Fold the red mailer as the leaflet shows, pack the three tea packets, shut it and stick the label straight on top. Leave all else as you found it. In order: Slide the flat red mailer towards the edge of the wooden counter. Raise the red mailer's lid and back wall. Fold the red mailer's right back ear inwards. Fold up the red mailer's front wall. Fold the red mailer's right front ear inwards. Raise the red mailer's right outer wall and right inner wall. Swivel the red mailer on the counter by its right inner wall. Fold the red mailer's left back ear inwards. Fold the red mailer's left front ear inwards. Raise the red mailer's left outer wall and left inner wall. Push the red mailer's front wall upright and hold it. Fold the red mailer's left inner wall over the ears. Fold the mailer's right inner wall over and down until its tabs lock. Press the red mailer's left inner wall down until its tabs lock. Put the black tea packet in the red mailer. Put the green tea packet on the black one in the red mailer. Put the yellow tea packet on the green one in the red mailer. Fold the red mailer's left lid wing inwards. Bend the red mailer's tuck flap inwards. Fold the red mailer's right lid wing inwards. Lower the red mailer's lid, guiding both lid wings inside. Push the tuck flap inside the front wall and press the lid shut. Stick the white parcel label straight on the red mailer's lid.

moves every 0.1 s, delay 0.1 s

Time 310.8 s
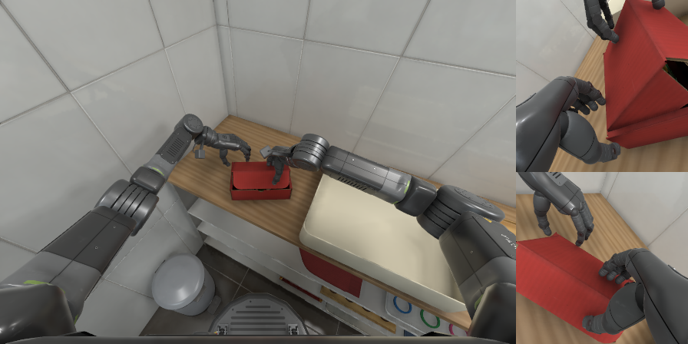C551 R514630352477597494486502599064t516509625i521587626m504588626r487590621l473583611e598589291 L482645378518598505405519477060t515491624i521415625m504416625r488416622l472413609e433596298 E500550

R499497498t500503500i500498500m500497500r500499500l499502498
Rr500499500l499501498
Li501505500
Rt500499500m500499500r500499500 L500503496
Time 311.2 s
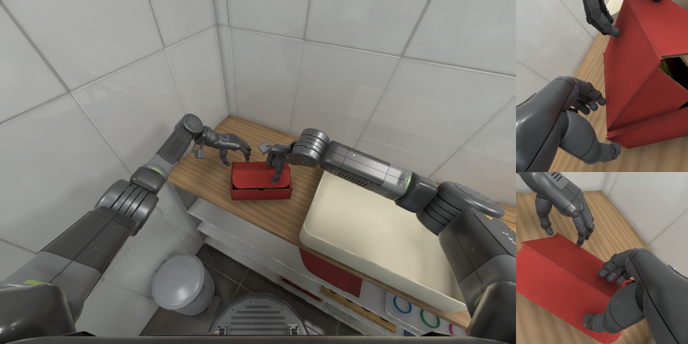C551 R514630352477597494486503599061t516511625i521586626m504587626r488589621l473584609e598589291 L482645378518598505405519477060t515491624i521415626m504416625r488416622l472413609e433596298 E500550

Rt500498500i500501500 L500496497
Rt499497500i500502500 L499491498
R500499499t500496499i500503500m500502500l500500501 L499495498
Rt500495499i500503500m500503500r500501500l500507500 L500503497i499498499
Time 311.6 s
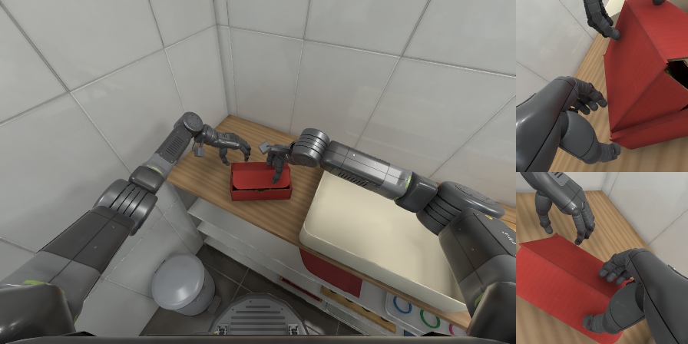C551 R514630352477597493486504599064t515508625i521587626m504586626r488588621l472584609e598589291 L482643377517598505404517477058t515491624i522420626m504416625r488416622l472413609e432595298 E500550

Rt500495499 L500508496i499496499
Rt500497500
Rt500499500 Li500497500
Rt500501500 Li501497501
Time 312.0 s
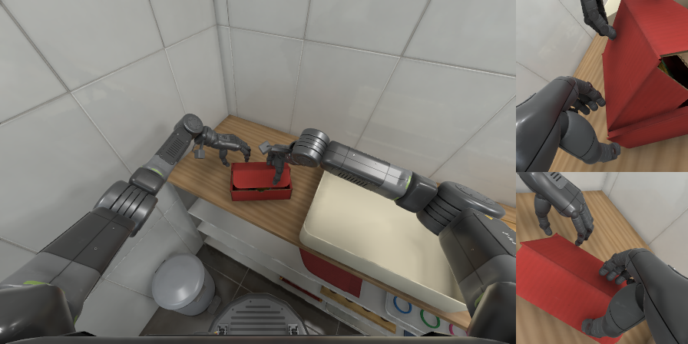C551 R514630352477597494486503599071t515503624i521589626m504589626r488589621l472591609e598589291 L482645377517598505404518477060t515491624i520417625m504416625r488416622l472413609e432596298 E500550

L500499499500500500500
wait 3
Rt499502500
L500500498i500501500
L501503497
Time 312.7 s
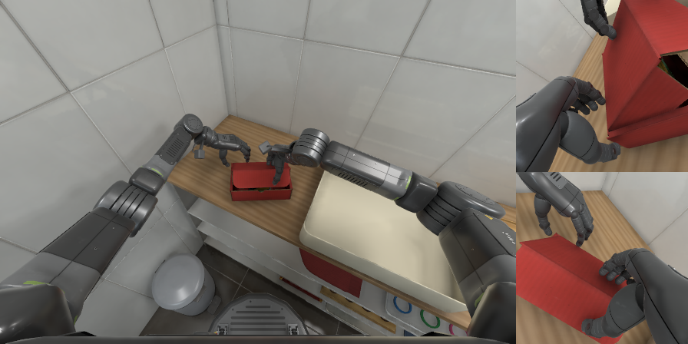C551 R514630352477597493486504599070t515504624i521589626m504589626r488589621l472591609e598589291 L482645377517598505404518477061t515491624i521414626m504416625r488416622l472413609e432596297 E500550

R500501500502499501500 L501505497
R500507502506499502500 L500504497i501502500
R501511505509500502500 L500503497499501501500
R501512508507500501500 Li502502500
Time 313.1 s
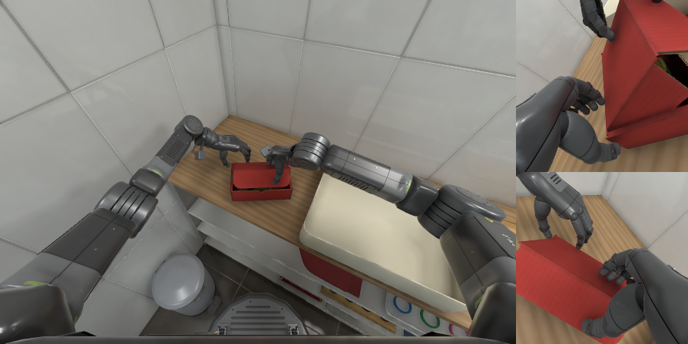C551 R514632353476597498485498599070t515504624i521589626m504589626r488589621l472591609e598590290 L482646377518598505404518477061t515491624i520414625m504416625r488416622l472413609e432597297 E500550

R501511510504500501500t500503501 Li502503500
R500510511501500500500
R500510510 Li502503500
R500510506502500500500 Li502504500
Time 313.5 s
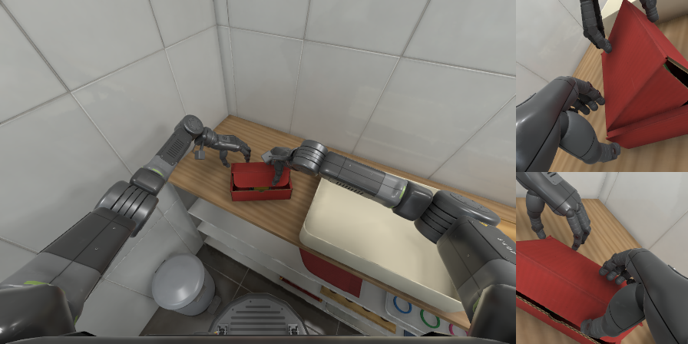C551 R514636358475597503486494599072t516502625i521589626m504589626r488589621l472591609e598593289 L482646377518598505404518477061t515491624i520414625m504416625r488416622l472413609e433596298 E500550

R501511499505500501500t498506500
R501511492507500502500t498507500 Li502504500
R501510489505500501500t498508500
R500507492502500501500 Li502505500
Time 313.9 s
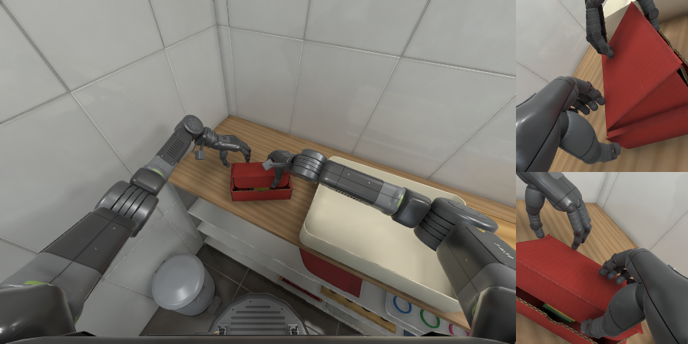C551 R514640357473596510486486598073t516503625i521589626m505593625r488591621l472591609e598596287 L482646377518598505404518477061t515491624i521415625m504416625r488416622l472413609e433596298 E500550

Rt498507500m499495500
Rm499493500
Rm499492500r500497501
Rm499491500r500496501 L499497494500500500500t500502500i502502501m500498500r500497500l500498500
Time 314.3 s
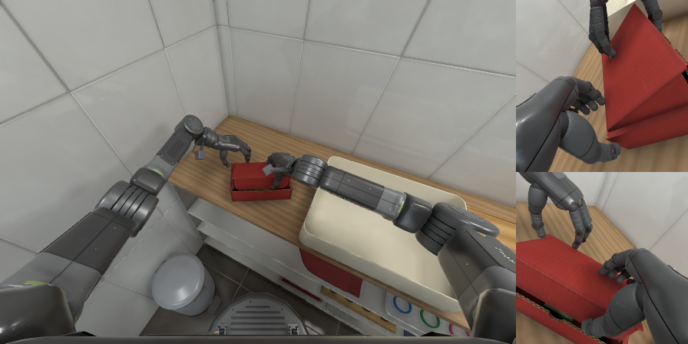C551 R514640357473595512486484598073t515504624i521590626m504594625r487592621l472591609e599597285 L482646377518598505404518477060t515491624i521415625m504416625r488416622l472413609e433596298 E500550

Rm499490500 L499485487500500498500
Rm499490500 L498476476501500494500
Rt500507500r500496500 L498477463503500489500i500499500
Rm500490500 L497485456504499486500i499497500
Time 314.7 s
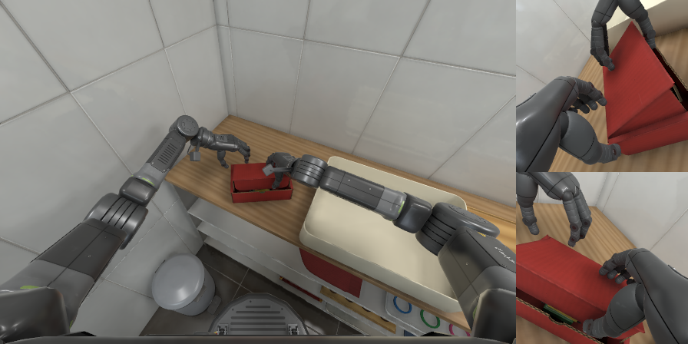C551 R514640357473595512485483598072t513504624i521589626m504592625r487591622l472591609e599597285 L482639367526596507406526477062t515493624i523417626m504414625r488413622l472411609e423604289 E500550

R501504496t501507500m500489500 L497492458503499487500
R501504495 L498500467501499492500i499498500
R501504495m500488500 L500511478500500499500
R503499494t501507500m500487499r500496500 L501519487499500505500
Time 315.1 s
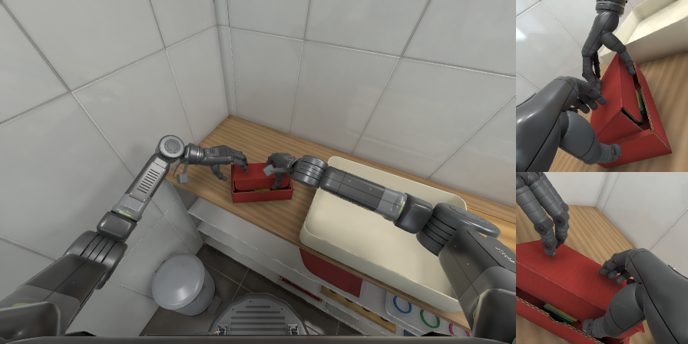C551 R515640356473595512485483598072t514504624i521589626m504592625r487590622l472591609e599597285 L482638354536593510410538477064t515493625i521414626m504414625r488413622l472411609e415613276 E500550

R509487492r500496500 L502522492497500508500
R520476494t501507500r500500501e520483497 L502520494497500508500
R535475497t501504500m500503501r500502500e530477491 L501516496i500503500
R547481497t500497500m500508501r500503500 L500510497
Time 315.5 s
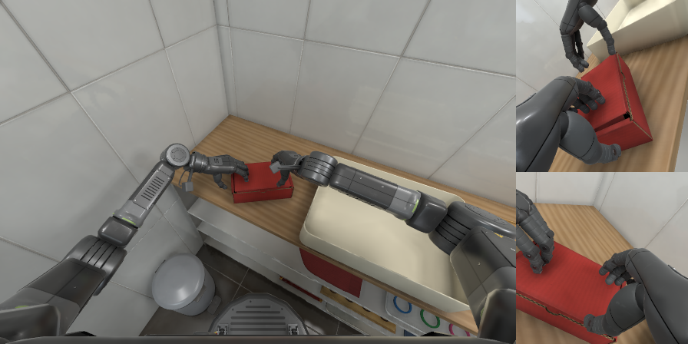C551 R523634354473596511486485598060t515510624i521589626m504581625r487588622l472591609e607592282 L481646352528596508407529475064t515493625i521413626m503413625r488413622l472411609e415614274 E500550

R553483497t500494500m500508501 L501504498500500501500
R543486497m500505500 L501502498m501501501
R523493499 Li500499500
R505498500 L500502499499501501500
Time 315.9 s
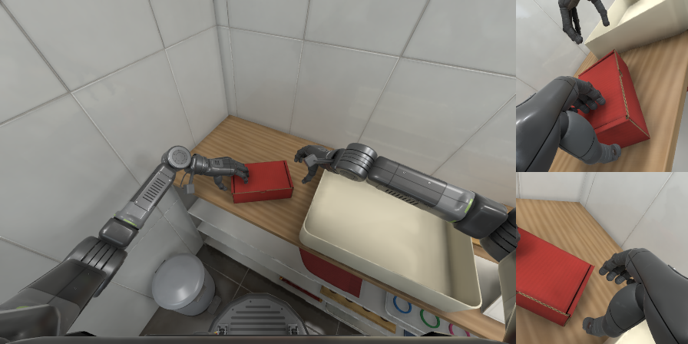C551 R539629353473596511486485598069t515505624i521589626m504588625r487590622l472591609e617585275 L481647352527596508407529475064t515493624i521414626m503414625r488413622l472411609e415614275 E500550

hold
R498499500500500499500
R499499499
Lm501501501
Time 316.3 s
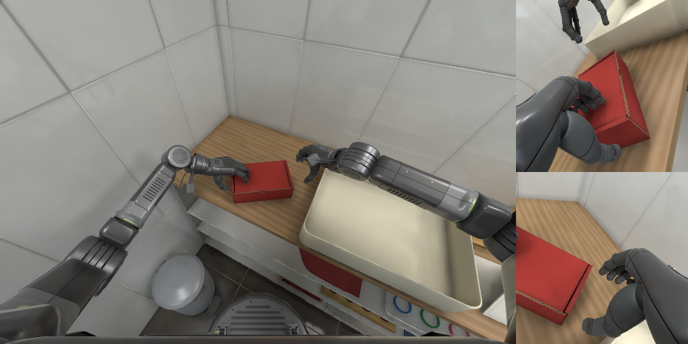C551 R540629354473596510486485598069t515505624i521589626m504589625r487590622l472591609e618585275 L481647352527596508407529476064t515493624i521413626m504413625r488413622l472411609e415614275 E500550

R502493496504497498500t500506500i500496500m500495500r500495500l500495501 L499495498500500501500t500495500i500504500m500505501r500505500l500506500
R505480490512491495500t500512500i500491500m500489500r500490500l500489501 L497479498501500501500t500490500i500510500m500511501r500510500l500512500
R508469484518486492500t500513500i500489500m500488500r500488500l500488500 L495461498505500501500t500489500i500511500m500512500r500512500l500513500
R509466481521483491500t500512500i500489500m500488500r500488500l500490499 L495448496513500501500t500489500i500511500m500507500r500511500l500505500
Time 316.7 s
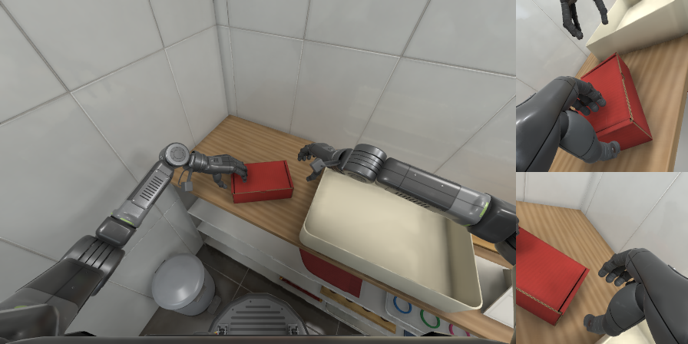C551 R542622350478595522473473592051t515514624i521582626m504580626r487581622l472581610e623582270 L480639351526596511407528476048t515485625i521422626m504423626r488422622l472422609e412612274 E500550

R509466481522483490500t500510500i500488500m500488500r500488500l500490499 L496443495519500500500t500497500i500506500m500506500r500505500l500504500
R509467482521483490500t500509500i500488500m500493500r500489500l500495500 L496441495522501500500t500497500i500504500r500503500
R509468483521483491500t500504500i500494500m500494500r500494500l500495500 L497442496523501500500t500500499m500501500
R509468484521483491500t500502500i500495500m500497500r500497500l500496500 L498443497524500500500t500493499i500505499m500502499
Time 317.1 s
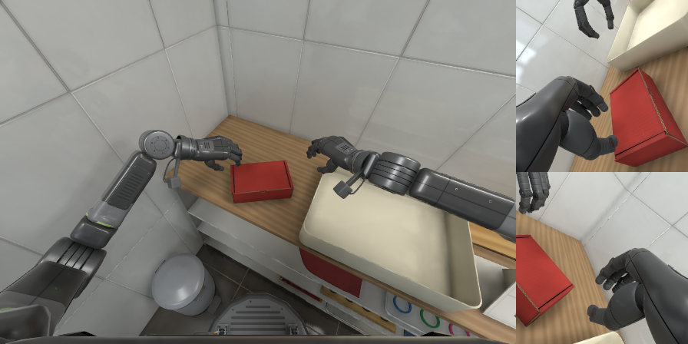C551 R545610345483589543450454574030t515524624i521569626m504569626r487569622l472572609e629576262 L479618351526590535407533485037t515480625i521428626m504428626r488427622l472425609e407610273 E500550

R508474486517486492500m500499500r500499500l500497500 L499442496524500500500t500500499i500501500m500501500
R504485492t500507499i500494499m500498499 L499442496524500500500t500496499i500503499m500502499
R500496497502498499500t500500499i500499500m500499500 L499454497519501500500t500501501i500498500m500499500
R499500500t500501500i500501500 L499477499510501500500m500499500
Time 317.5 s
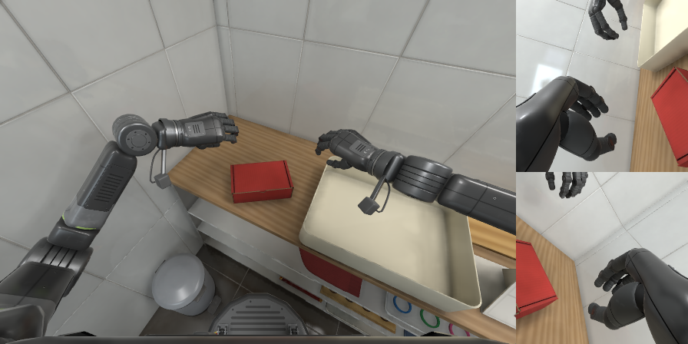C551 R548601341482580557435447555022t515528624i521564625m504567625r488567622l472569609e634568253 L478591351526571565407536498031t515477623i521431625m504429625r488428622l472426609e401607273 E500550

L499494500t500501501m500499500
hold
hold
hold
hold
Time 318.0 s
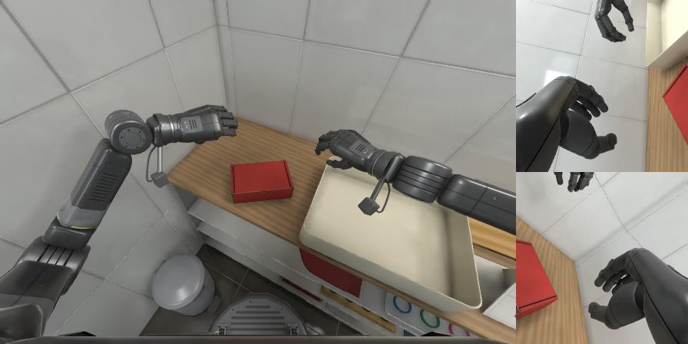C551 R548601341482580557435447555024t515527624i521566626m504566626r488567622l472569609e635568253 L478590351526569567407536500034t515478625i521429625m504428625r488428622l472426609e401606273 E500550

B499495496
B496486489
B492476481
B489466474
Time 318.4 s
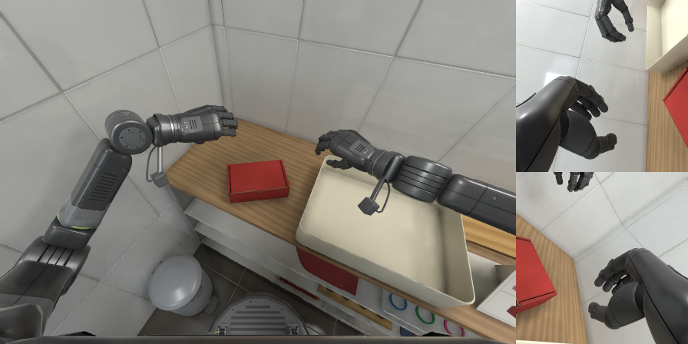C551 R549601341483581557435447555024t515527624i521566626m504566626r488567622l472569609e637568252 L479590351527570567407536499034t515478624i521429625m504428625r488428622l472426609e403606272 E500550

B486457468
B484451462
B482446458
B480443455
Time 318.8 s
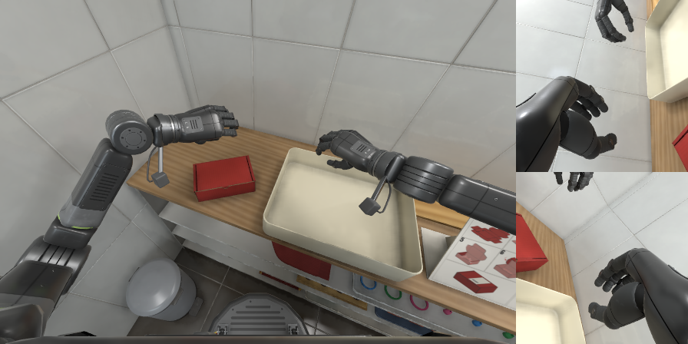C551 R548601341482580557435447555024t515527624i521566626m504566626r488567622l472569609e635568253 L479590350526570567407536500034t515478624i521429625m504428625r488428622l472426609e402606272 E500550

B480443456
B481444456
B482447458
B483450461
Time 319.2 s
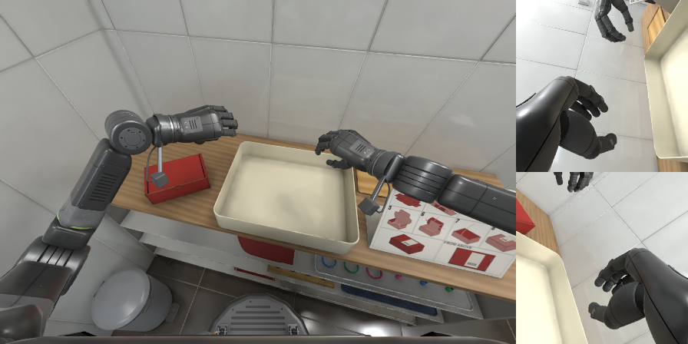C551 R548601341482580557436447555024t515527624i521566626m504566626r488567622l472569609e634568253 L478590351526570567406535499034t515478624i521429625m504428625r488428622l472426609e400606273 E500550

B485456466
B489465473
B492474480
B495485488
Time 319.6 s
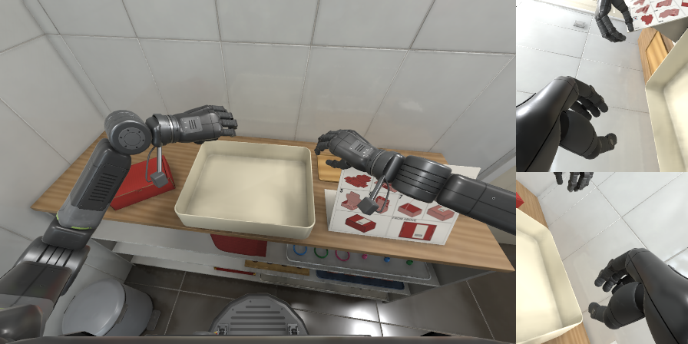C551 R547601341482580557436446555024t515527624i521566626m504566626r488567622l472569609e631569255 L478590351526570567406535499034t515478624i521429625m504428625r488428622l472426609e397606273 E500550

L496500501500500499500 B498494495
B501494495
L498500501 B502486490
B502475481
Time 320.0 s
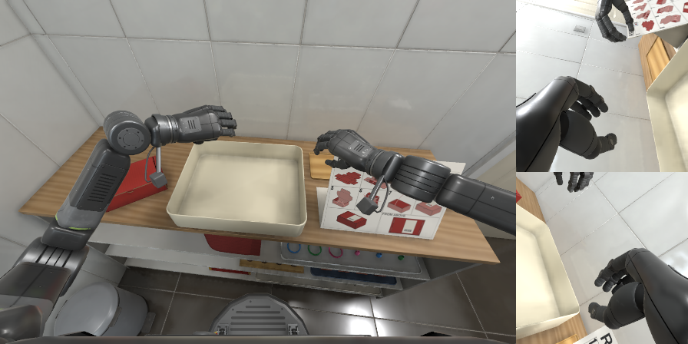C551 R548600341483580557435447555024t515527624i521566626m504566626r488567622l472569609e637569253 L479590351527569567407537499034t515478624i521429625m504428625r488428622l472426609e403606272 E500550

B502465474
B502456468
B503450464
B503445460
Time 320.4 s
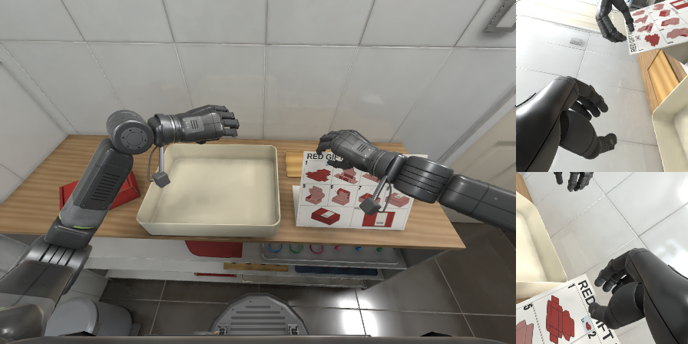C551 R549601341482580557436447555024t515527624i521566626m504566626r488567622l472569609e632568254 L479590351527569567407536500034t515478624i521429625m504428625r488428622l472426609e398607271 E500550

B503444459
B502442457
B502442456
B503444458
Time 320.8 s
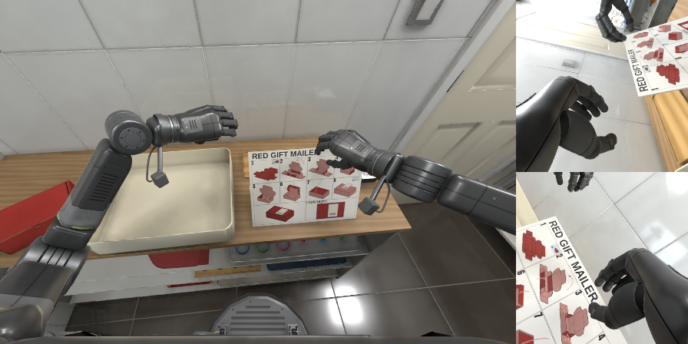C551 R548601341482580557435447555024t515527624i521566626m504566626r488567622l472569609e635568253 L479590351526569567407536499034t515478624i521429625m504428625r488428622l472426609e401606272 E500550

B503447461
B502454466
B502460471
B502469477
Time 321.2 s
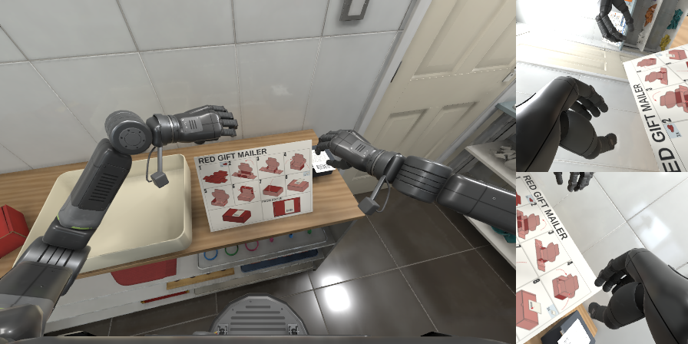C551 R547601341482580557436447555024t515527624i521566626m504566626r488567622l472569609e633569253 L478590351526570567407536499034t515478624i521429625m504428625r488428622l472426609e399606272 E500550

B502478483
B501488491
hold
hold
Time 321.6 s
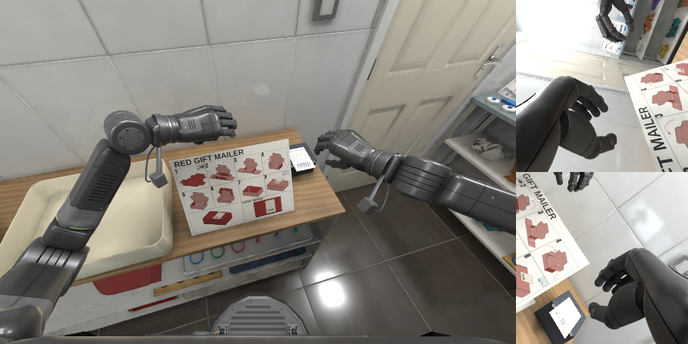C551 R547601341482580557436447555024t515527624i521566626m504566626r488567622l472569609e633569254 L478590351526569567407536499034t515478624i521429625m504428625r488428622l472426609e399606272 E500550

hold
hold
hold
hold
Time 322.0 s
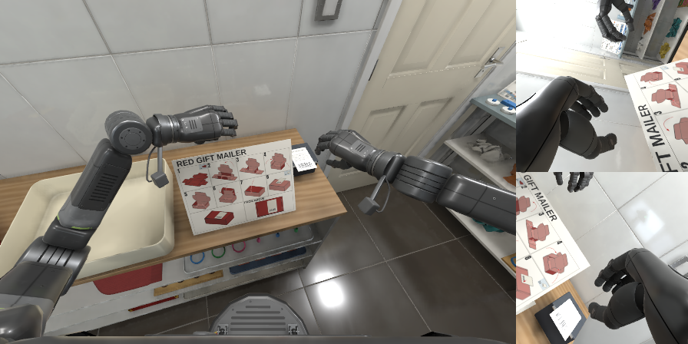C551 R548601341482580557435447555024t515527624i521566626m504566626r488567622l472569609e635568253 L479590351526569567407536499034t515478624i521429625m504428625r488428622l472426609e401606273 E500550

hold
hold
hold
R503514509500511505500
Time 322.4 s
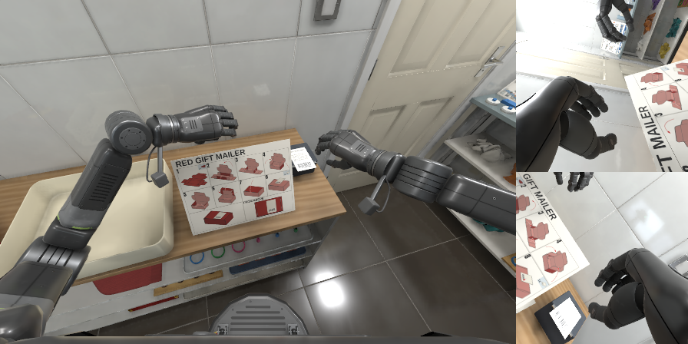C551 R548601341482580557436447555024t515527624i521566626m504566626r488567622l472569609e635568253 L479590351526569567407536500034t515478624i521429625m504428625r488428622l472426609e401606272 E500550

R508529519500522510500
R511538525501528513500
R512538527501530513500
R512538526501531514500
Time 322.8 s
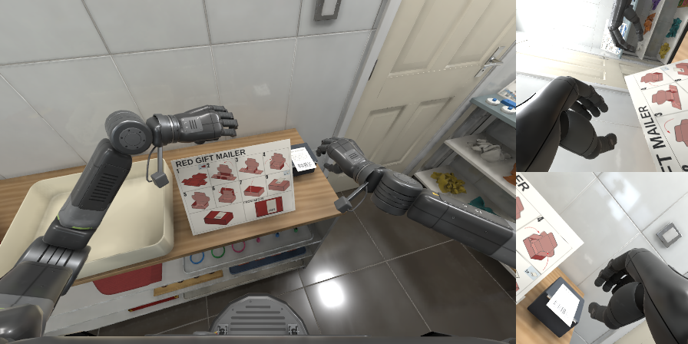C551 R553615351491578562468439572024t515527624i521566626m504566626r488567622l472569609e627589254 L479590351526569567407536499034t515478624i521429625m504428625r488428622l472426609e401606272 E500550

R511537525501530513500e462555504
R507527517501522509500e471537503
hold
hold
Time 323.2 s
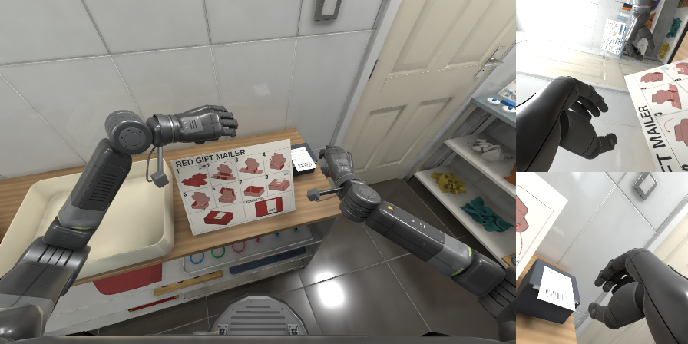C551 R557626358499577564498436577024t515527624i521566626m504566626r488567622l472569609e617603255 L479590351526569567407536499034t515478624i521429625m504428625r488428622l472426609e401607272 E500550

R500499499
R500500499
R495510500507501500500
R489523500516501501500
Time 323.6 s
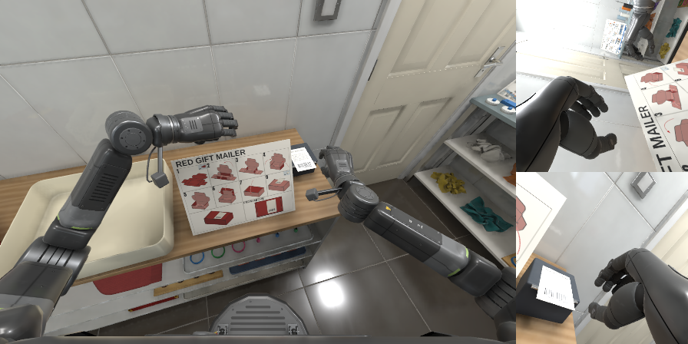C551 R556627358500574567499433574024t515527624i521566626m504566626r488567622l472569609e615606254 L479590351526569567407536499034t515478624i521429625m504428625r488428622l472426609e401607272 E500550

R486532500520501500500e468539478
R486534501521501500500e468531488
R486533504521500500500e470522501
R486527509518499500500e470517508
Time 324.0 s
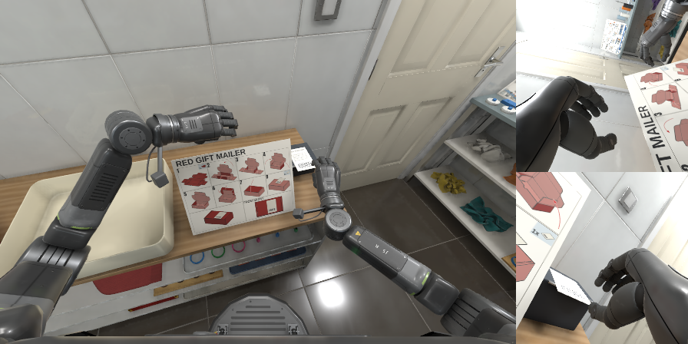C551 R551639360501555584501416555024t515527624i521566626m504566626r488567622l472569609e605617249 L479590351526569567407536499034t515478624i521429625m504428625r488428622l472426609e401606273 E500550

R489515516513499500500e473512514
R492507519507500500500
R495502519
R497499513
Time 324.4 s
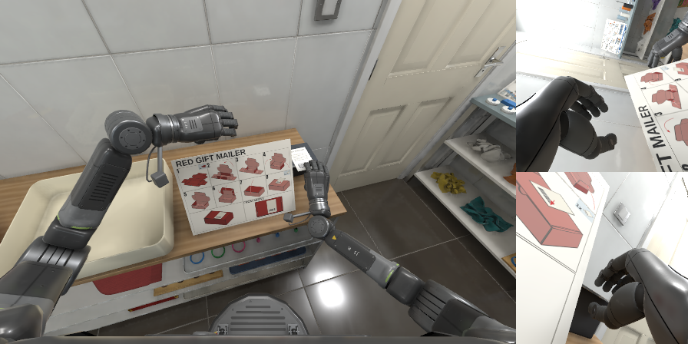C551 R547645367500541591500409541024t515527624i521566626m504566626r488567622l472569609e594622253 L479590351526569567407536499034t515478624i521429625m504428625r488428622l472426609e401606272 E500550

R498498506
hold
hold
hold
Rt500504500i500494500m500495500r500494500l500495500
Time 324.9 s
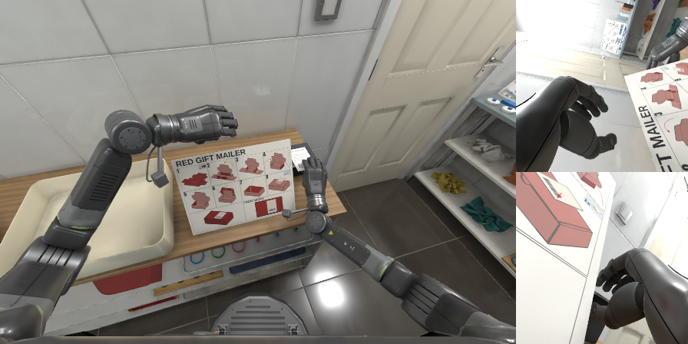C551 R546645369500541591500409541024t515527624i521566626m504566626r488567622l472569609e592622256 L479590351526569567407536499034t515478624i521429625m504428625r488428622l472426609e401606273 E500550

hold
Rt500504500i500494500m500494500r500494500l500495500
Rt500504500i500493499m500494499r500494500l500495500
Rt500504500i500494500m500494500r500494500l500495500
